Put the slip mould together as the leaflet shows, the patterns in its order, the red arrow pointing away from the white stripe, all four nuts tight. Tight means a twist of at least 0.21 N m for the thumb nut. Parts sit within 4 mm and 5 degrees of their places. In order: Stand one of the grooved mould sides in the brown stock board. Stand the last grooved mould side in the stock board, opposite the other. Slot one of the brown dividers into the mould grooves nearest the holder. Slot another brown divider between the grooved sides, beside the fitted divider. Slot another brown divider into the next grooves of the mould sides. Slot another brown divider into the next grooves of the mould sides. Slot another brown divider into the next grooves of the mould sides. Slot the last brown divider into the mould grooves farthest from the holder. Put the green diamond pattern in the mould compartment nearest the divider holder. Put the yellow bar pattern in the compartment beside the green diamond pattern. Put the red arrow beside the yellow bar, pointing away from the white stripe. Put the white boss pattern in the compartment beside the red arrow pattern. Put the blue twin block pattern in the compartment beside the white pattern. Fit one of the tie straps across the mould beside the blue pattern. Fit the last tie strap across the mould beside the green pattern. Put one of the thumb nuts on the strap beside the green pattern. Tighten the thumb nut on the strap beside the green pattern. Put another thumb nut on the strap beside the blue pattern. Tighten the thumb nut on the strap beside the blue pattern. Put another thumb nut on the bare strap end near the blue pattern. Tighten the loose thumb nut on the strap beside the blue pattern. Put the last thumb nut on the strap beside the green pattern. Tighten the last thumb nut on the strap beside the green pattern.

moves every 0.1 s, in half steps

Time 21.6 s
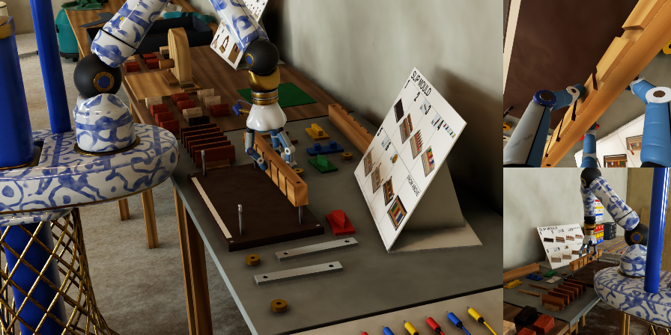C522 R499670683501600501596499528058t500489646i539530647m460530647e455558729

R499498494
R503498505
R508498513
hold
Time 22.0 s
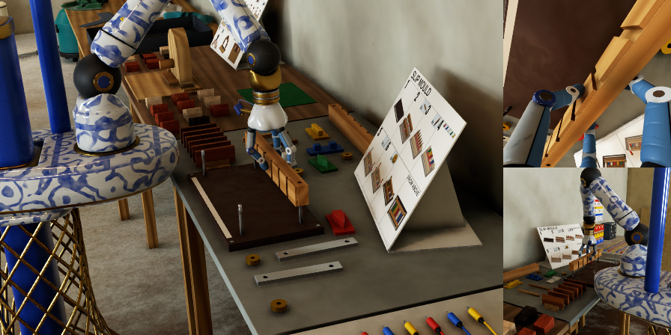C522 R500671683500600500596500528058t500488647i539529647m460529647e455558730

R503500507
R500504500500500500500
R497506495
hold
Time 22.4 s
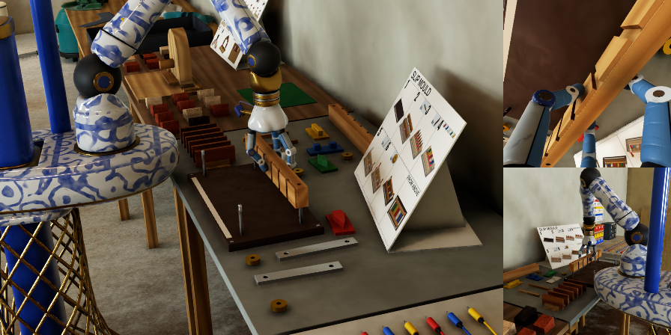C522 R500672683500600500596500528058t500488647i539529647m460529647e456559730

hold
hold
hold
R500516500
R500534500
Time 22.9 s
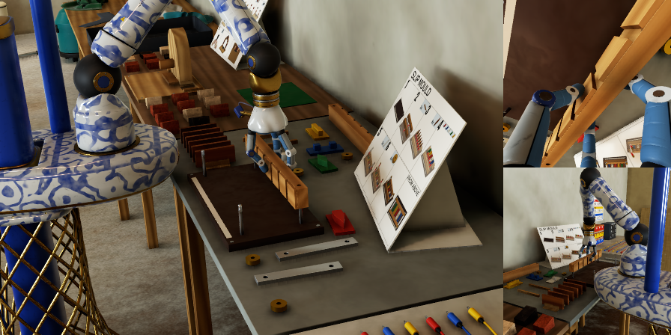C522 R500673683500600500596500528058t500488647i539529647m460529647e456559729

R500538500
R500530500
R500526500
R502522500
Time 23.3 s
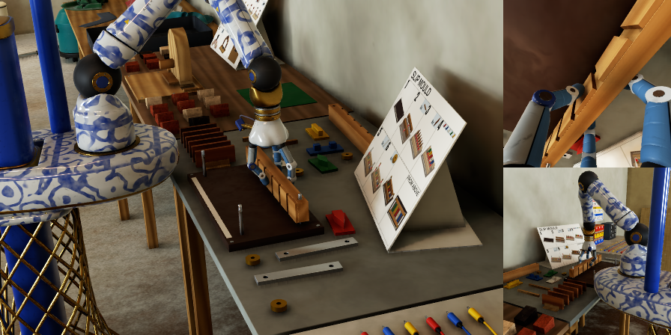C522 R500681683500600500596500528058t500488647i540529647m460529647e460563728

R502514500
hold
hold
R500500500t500509496i498495500m502495500
R502498500t500503499i500498500m500498500
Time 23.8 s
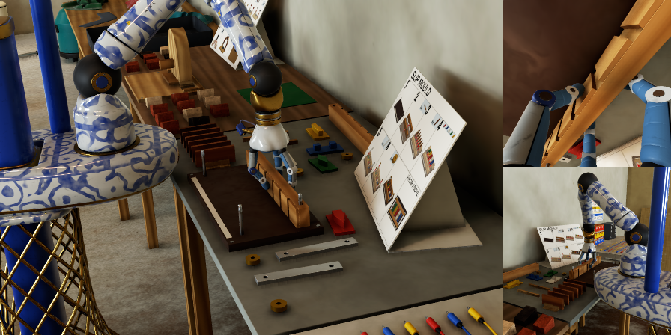C522 R500683683500600500596500528058t500488647i539529647m460529647e462564728

R506498501t500499500i501500500m499500500
R510498504t500499500i501500500m498500500
R513498504t500499499i502501500m498501500
R513500504t500500499i503502500m497502500
